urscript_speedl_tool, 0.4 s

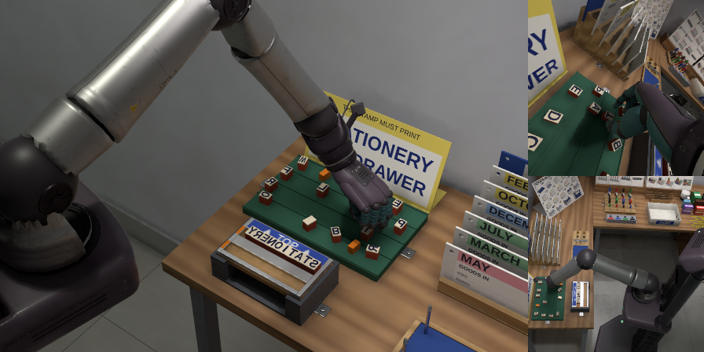R 165 1045 1029, 0 100 -1, 80 0 -60, 16, tips 15 25 124, 16 69 126, 7 43 74, -10 40 66, -21 39 60. Base. Camera 1087, -2 67 74, 100 3 0

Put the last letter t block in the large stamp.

speedl(in_tool([-0.002, 0.000, 0.014, 0.00, 0.00, 0.00]), a=5)
rq_move(215)
set_thumb([0.000, 0.000, 0.000])
set_index([0.000, 0.000, 0.000])
set_middle([0.000, 0.000, 0.000])
set_ring([0.000, 0.000, 0.000])
set_little([0.000, 0.000, 0.000])
set_base([0.000, 0.000, 0.000])
